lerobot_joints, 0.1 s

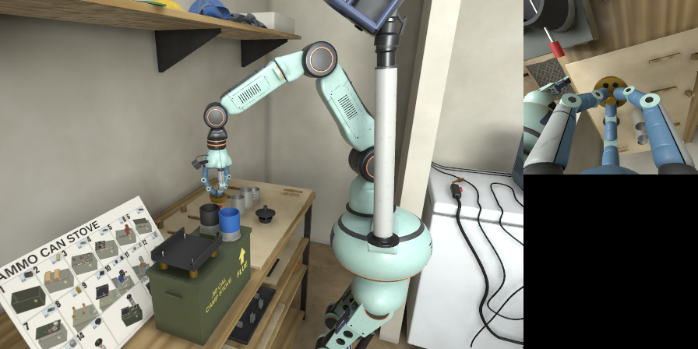R joints -28 21 98 -4 56 74, 442 228 241, 2 0 -100, 71 -71 1, 10, tips 0 -12 146, 11 7 146, -12 7 146. Torso joints 303. Base. Camera -66 1107 659, 35 -87 -34, -93 -37 0
{"j1.pos": -27.5, "j2.pos": 20.8, "j3.pos": 97.5, "j4.pos": -3.5, "j5.pos": 55.6, "j6.pos": 74.2, "grip.pos": 7, "thumb_x.pos": 0.0, "thumb_y.pos": -11.7, "thumb_z.pos": 146.3, "index_x.pos": 11.1, "index_y.pos": 6.7, "index_z.pos": 145.8, "middle_x.pos": -11.8, "middle_y.pos": 7.3, "middle_z.pos": 146.2, "t1.pos": 303.0, "forward.pos": 0.0, "left.pos": 0.0, "turn_left.pos": 0.0}

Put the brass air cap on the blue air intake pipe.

{"j1.pos": -31.7, "j2.pos": 16.7, "j3.pos": 97.8, "j4.pos": -3.7, "j5.pos": 60.1, "j6.pos": 78.2, "grip.pos": 0, "thumb_x.pos": 0.0, "thumb_y.pos": 5.1, "thumb_z.pos": 137.3, "index_x.pos": -7.8, "index_y.pos": -4.1, "index_z.pos": 133.0, "middle_x.pos": 9.1, "middle_y.pos": -6.5, "middle_z.pos": 132.2, "t1.pos": 302.9, "forward.pos": -0.2, "left.pos": 0.0, "turn_left.pos": 0.0}
